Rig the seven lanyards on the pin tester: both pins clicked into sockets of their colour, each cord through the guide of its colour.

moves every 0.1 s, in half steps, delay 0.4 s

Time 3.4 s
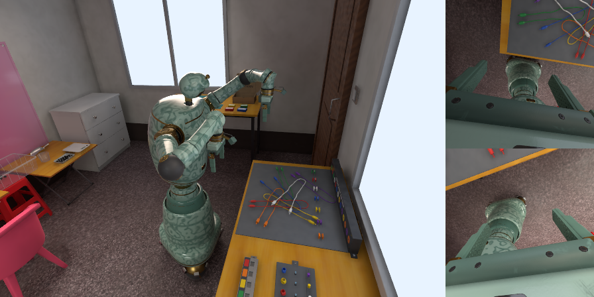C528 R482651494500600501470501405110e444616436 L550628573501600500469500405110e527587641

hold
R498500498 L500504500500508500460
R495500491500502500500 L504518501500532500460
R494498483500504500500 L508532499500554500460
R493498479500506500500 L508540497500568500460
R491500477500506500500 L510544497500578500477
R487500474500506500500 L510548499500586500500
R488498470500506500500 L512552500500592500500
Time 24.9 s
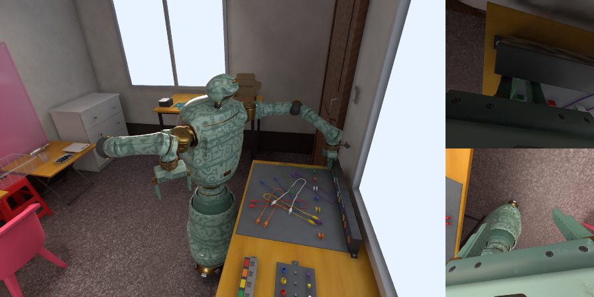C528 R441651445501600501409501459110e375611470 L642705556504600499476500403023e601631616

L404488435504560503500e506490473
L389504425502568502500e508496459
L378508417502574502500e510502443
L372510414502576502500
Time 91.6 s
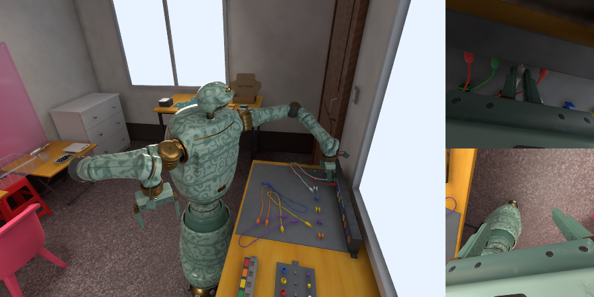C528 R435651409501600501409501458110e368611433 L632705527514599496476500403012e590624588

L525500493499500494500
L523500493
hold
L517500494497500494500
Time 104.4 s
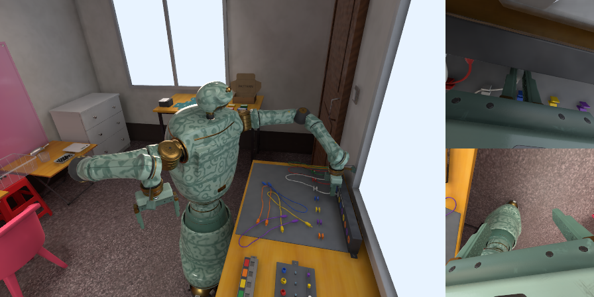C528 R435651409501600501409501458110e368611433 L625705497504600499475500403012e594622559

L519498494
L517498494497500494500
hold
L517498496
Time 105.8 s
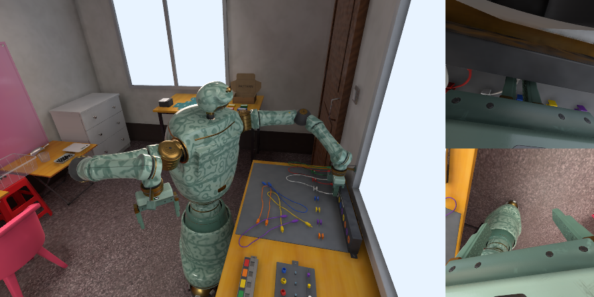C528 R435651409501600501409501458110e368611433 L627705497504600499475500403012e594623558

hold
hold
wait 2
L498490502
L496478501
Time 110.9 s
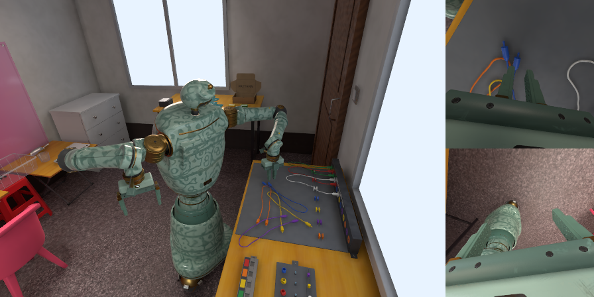C528 R415651426501600501409501458110e348611450 L553703531500600500595500532020e572632600

L497530494
hold
hold
L500498500
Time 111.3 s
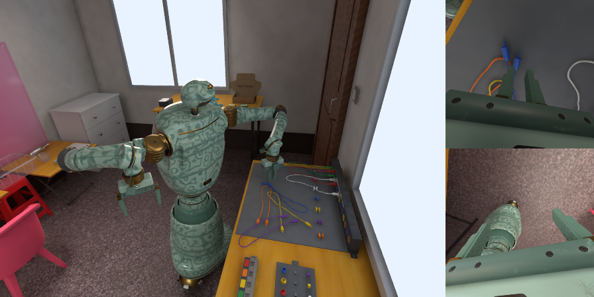C528 R415651426501600501409501458110e348611450 L553704531500600500595500532020e572632599

hold
L500504500
L500508500
L500510502
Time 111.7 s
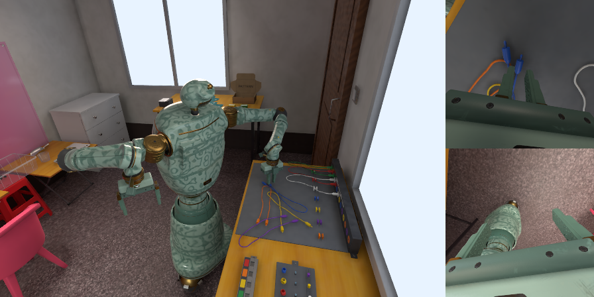C528 R415651426501600501409501458110e348611450 L552708530500600500594500533020e573634597

L500512502
L500512500
L500510500
L500510500
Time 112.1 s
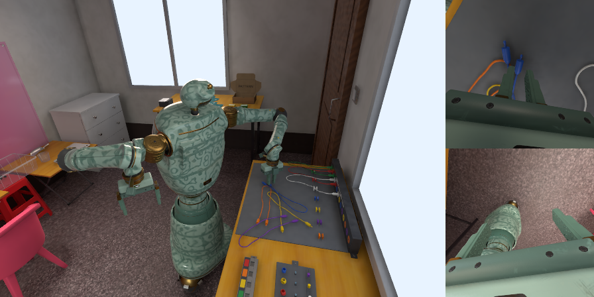C528 R415651426501600501409501458110e348611450 L553709529500600500594500533020e573635597

L500508502
hold
L500504500
hold
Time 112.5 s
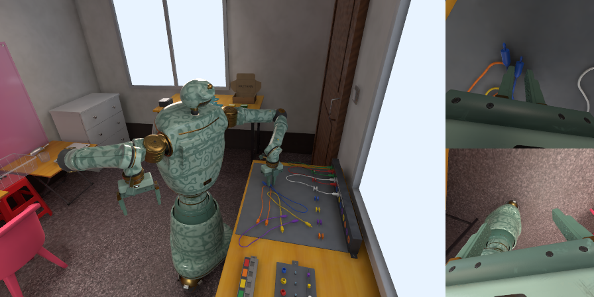C528 R415651426501600501409501458110e348611450 L553712530500600500594500533020e572636597

hold
L500504502500500500480
hold
hold
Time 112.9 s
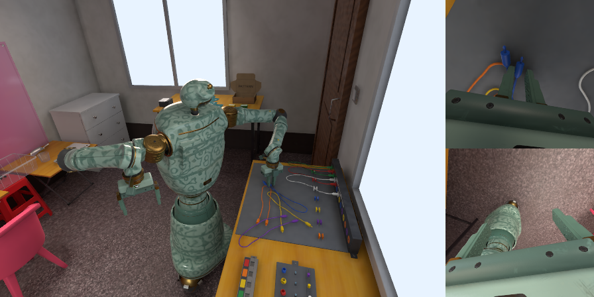C528 R415651426501600501409501458110e348611450 L553712529500600500594500533020e572636597

hold
hold
hold
L500466502500484500500
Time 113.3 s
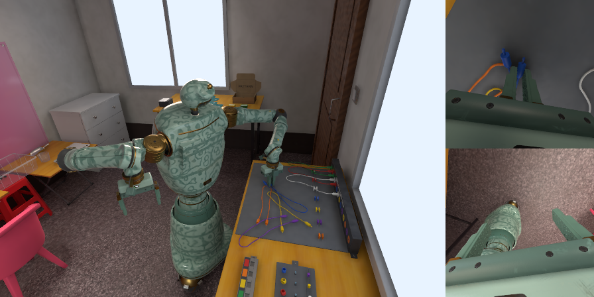C528 R415651426501600501409501458110e348611450 L553712529500600500594500533012e572636597

L502426502500466500500
L502402502500454500500
L500396502500448500500
L503398504498438500500
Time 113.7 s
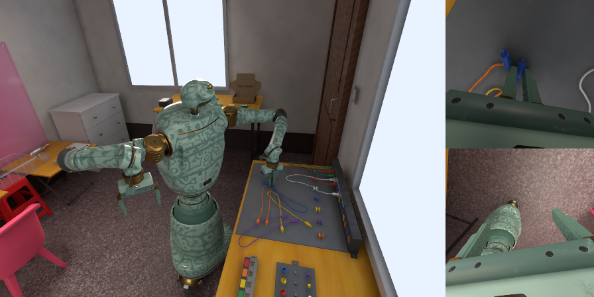C528 R415651426501600501409501458110e348611450 L553712530499600500594500535012e572636597

L505402507494430499500
L507406507488422500500
L511406508482412502500e481464548
L513408510477406505500e476468555
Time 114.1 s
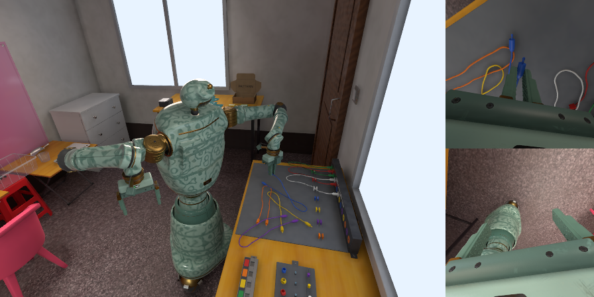C528 R415651426501600501409501458110e348611450 L553691530500600498576501565012e572628600

L515406508475402509500
L519404509472400512500
L521404511468398514500
L523404511468402516500
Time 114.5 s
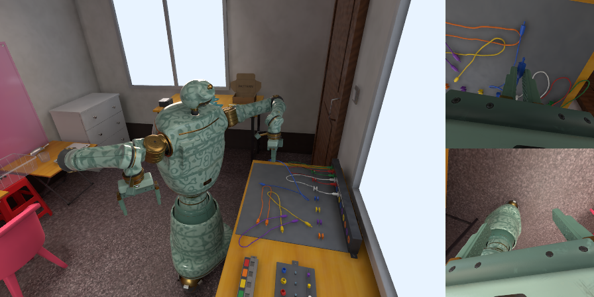C528 R415651426501600501409501458110e348612450 L555671532503599488525511596012e569620608

L523400511467404520500
L523398509467408520500
L523394509467410520500
L523386511461410517500
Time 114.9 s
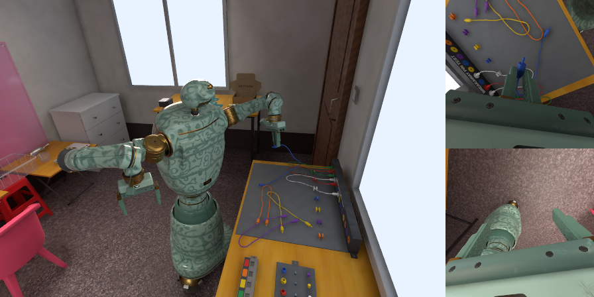C528 R415651426501600501409501458110e348611450 L559650534510595470452531582012e563617620

L522376513456408514500
L522370515446408513500
L522366517438408510500e499470490
L520368519432416509500e502472486
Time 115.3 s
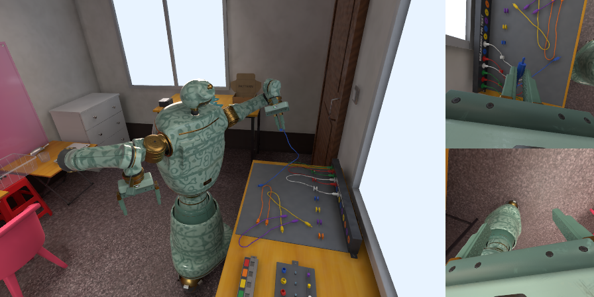C528 R415651426501600501409501458110e348611450 L564627536522587457409535523012e560615624

L520372519428426509500e502474486
L518380519427436506500e502476486
L514392516429448505500e502480486
L510412513437462504500e499486492
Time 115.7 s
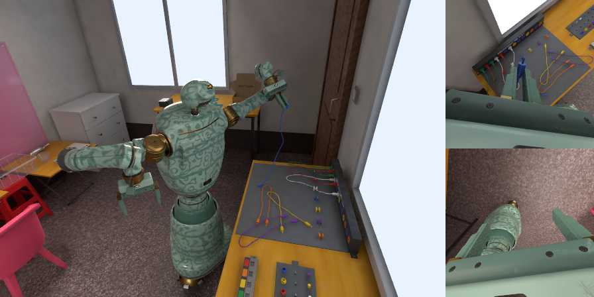C528 R415651426501600501409501458110e348612450 L569599540549569447416520449012e559609623

L509434511451472504500e501490492
L505462507471484502500e503494490
Le503500496
L500500498498500500500
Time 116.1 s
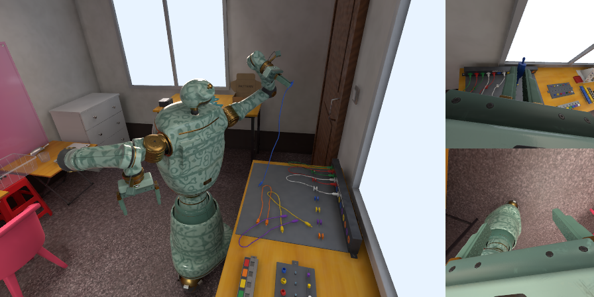C528 R415651426501600501409501458110e348611450 L571574544570543443446479418012e559603620

hold
hold
hold
hold
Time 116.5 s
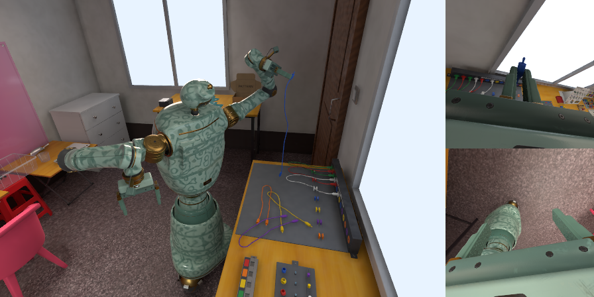C528 R415651426501600501409501458110e348612450 L572568545575533443455463419012e560602618

B503498500
B508494500
B512491500
B516488501
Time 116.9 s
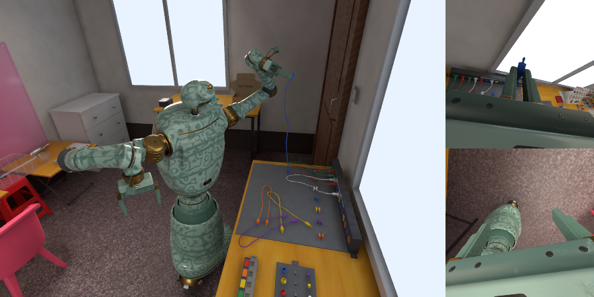C528 R415651426501600501409501458110e348612450 L572568545575533443454463419012e560602618

B520485501
B524482501
B527480500
B529478501
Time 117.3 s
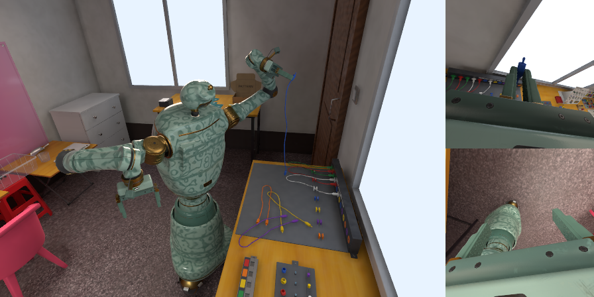C528 R416651421501600501409501458110e349612446 L573568540575533443454463419012e560602615

B530477501
B531477501
B531477501
B531477501
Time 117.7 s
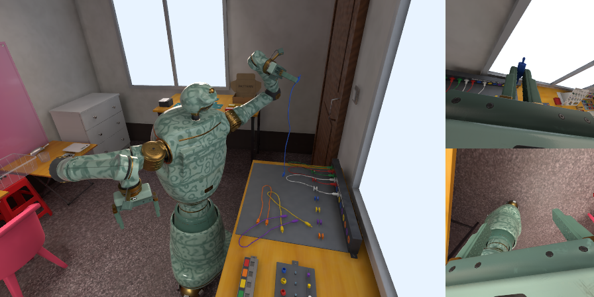C528 R418651408501600501409501458110e351612434 L575568527575533443454463419012e562602603

B530478501
B527479501
B524481500
B521484500
